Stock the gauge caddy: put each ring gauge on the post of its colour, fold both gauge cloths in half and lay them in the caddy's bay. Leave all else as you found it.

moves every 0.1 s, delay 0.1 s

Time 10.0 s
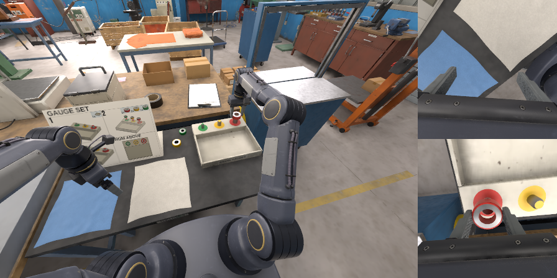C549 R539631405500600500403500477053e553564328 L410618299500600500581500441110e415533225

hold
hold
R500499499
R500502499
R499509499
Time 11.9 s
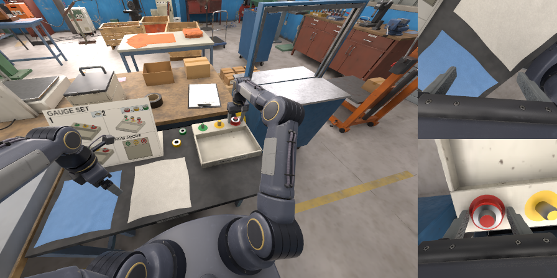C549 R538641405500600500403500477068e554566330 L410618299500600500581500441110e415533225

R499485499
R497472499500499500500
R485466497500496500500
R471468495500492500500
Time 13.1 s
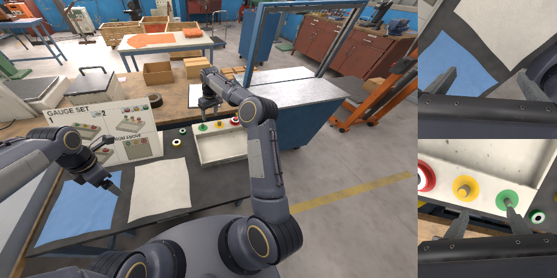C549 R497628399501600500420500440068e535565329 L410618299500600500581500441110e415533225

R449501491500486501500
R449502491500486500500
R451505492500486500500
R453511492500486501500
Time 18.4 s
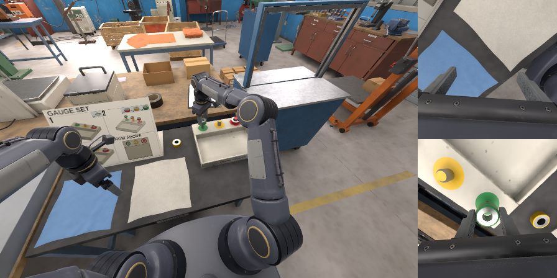C549 R490631393500600500448500415041e534563328 L410618299500600500581500441110e415533225

hold
hold
hold
R499499500
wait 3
R501502499
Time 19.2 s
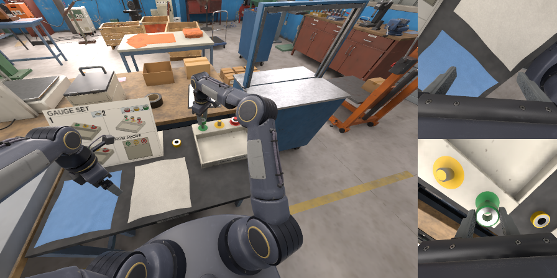C549 R490631393500600500447500415041e533563328 L410618299500600500581500441110e415533225

R500509499
R500514499
R501516499
R500516499
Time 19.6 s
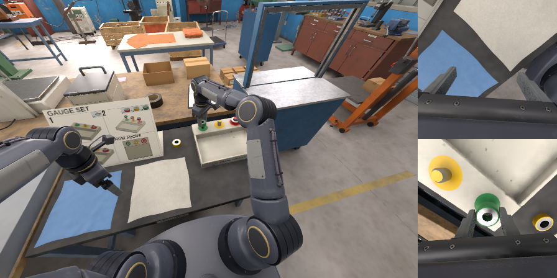C549 R490635393500600500448500415042e533564329 L410618299500600500581500441110e415533225

R500515499
R500510499
R500504499
hold
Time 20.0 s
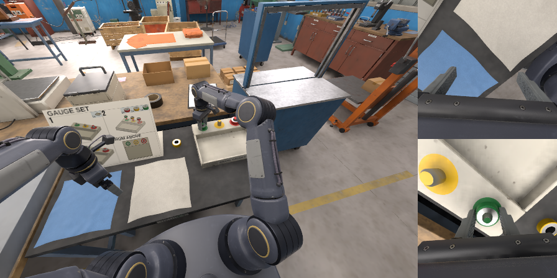C549 R490641393500600500447500415042e533565330 L410618299500600500581500441110e415533225

hold
R500500499500500500532
hold
hold
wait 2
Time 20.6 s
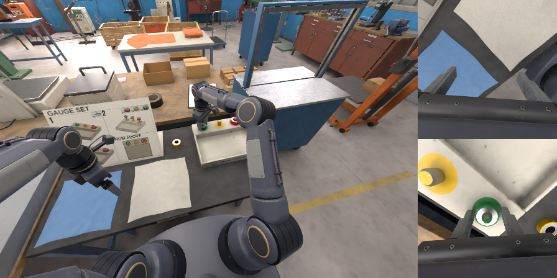C549 R490641393500600500447500415058e534565330 L410618299500600500581500441110e415533225

hold
hold
hold
R501492499
R501480499
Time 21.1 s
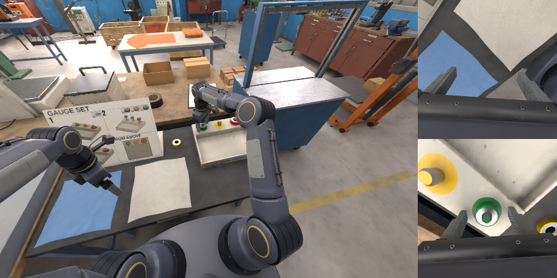C549 R490641393500600500447500415073e534565330 L410618299500600500581500441110e415533225

R494470496500497500500
R483467489500493500500
R472474482500489500500
R464488477500485500500
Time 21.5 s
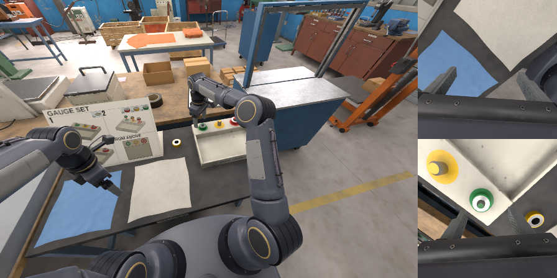C549 R485629390500600500453500412073e532562327 L410618299500600500581500441110e415533225

R460499475500483500500
R459503475499483500500
R460506475499483500500
R460511475500483500500
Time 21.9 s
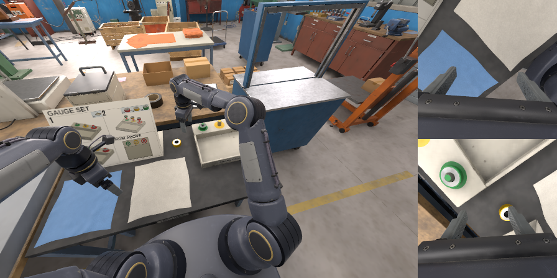C549 R468628380500600500476500403073e524561325 L410618299500600500581500441110e416533225

R466519478500486500500
R475528484500490500500
R485531490500493501500
R493528494
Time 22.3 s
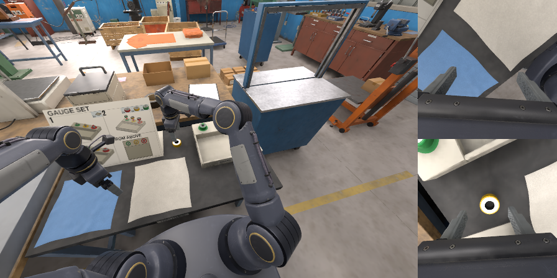C549 R455638372501600500495500400073e516565325 L410618299500600500581500441110e416533225

R499518498
R501507500
hold
R501499499
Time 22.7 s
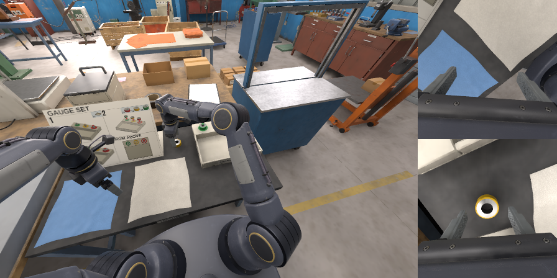C549 R453645372500600500497500400073e515567326 L410618299500600500581500441110e416533225

hold
R501504499
R501513500
R501519500
R501517499
R501511499
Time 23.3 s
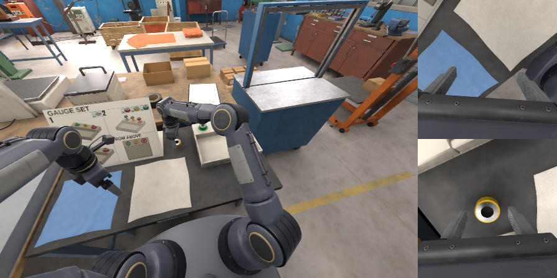C549 R453649372500600500496500400073e514569327 L410618299500600500581500441110e416533225

R501505499
hold
hold
hold
